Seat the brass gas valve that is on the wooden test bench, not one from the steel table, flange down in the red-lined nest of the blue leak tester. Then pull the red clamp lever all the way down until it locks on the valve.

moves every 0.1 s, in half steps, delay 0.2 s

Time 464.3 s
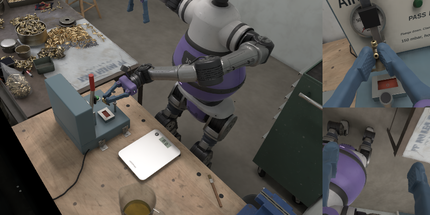C546 R488655541500600500435500576100e461625612 L459706460425512435435500576005e555657455

L496548498484500519500e487568519
L499538498488500513500e499566508
L500530500e504550502
L500522500e506532498
L500516500e506524498
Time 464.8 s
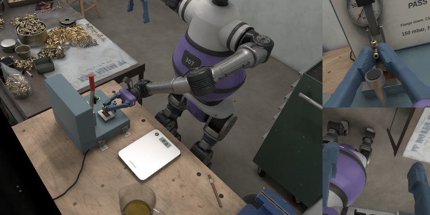C546 R488655541500600500435500576100e461625612 L458718460425493434434501575005e552674459

L500510500e506516498
L501508502
L501504502
L501500502
L500498500
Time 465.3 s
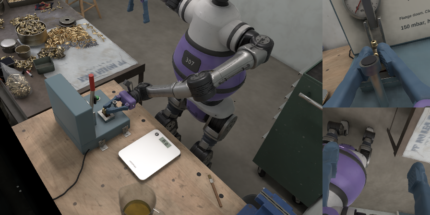C546 R488655541500600500435500576100e461625612 L458720460425493435434500575005e553678458

hold
L500500500
L504506502
L507510505
L507512505
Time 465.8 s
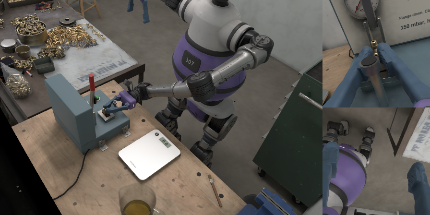C546 R488655541500600500435500576100e461625612 L459720460425493435434500576005e553677458

L507512505
L507512505502500499500
hold
L501506502
L500502500
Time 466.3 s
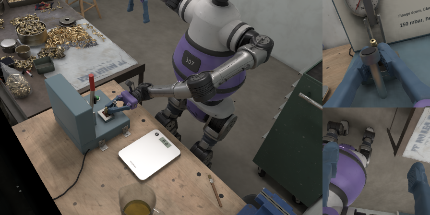C546 R488655541500600500435500576100e461625612 L460721461425492435434500575005e553678458

hold
hold
L500502500500500500534
hold
hold
